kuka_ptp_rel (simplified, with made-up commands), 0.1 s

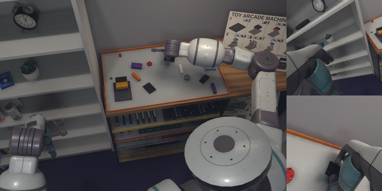R joints 129 47 -93 96 52 -89 91, 878 -294 11, 4 -3 -100, 76 -65 5, 21, tips 24 29 133, 25 88 135, 9 54 93. L joints 52 92 22 120 91 -90 31, 561 473 275, 0 0 -100, -100 0 0, 119, tips 21 14 152, 30 -130 154, 6 -130 154. Torso joints 268. Camera 28 340 1183, 49 -26 -83, -47 -88 0

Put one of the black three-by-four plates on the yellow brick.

R: GRIP(20.7)
R: SET_thumb({thumb_x 0.1, thumb_y 1.3, thumb_z -1.2})
R: SET_index({index_x 0.7, index_y -2.7, index_z -1.5})
R: SET_middle({middle_x 0.0, middle_y 0.0, middle_z -1.1})
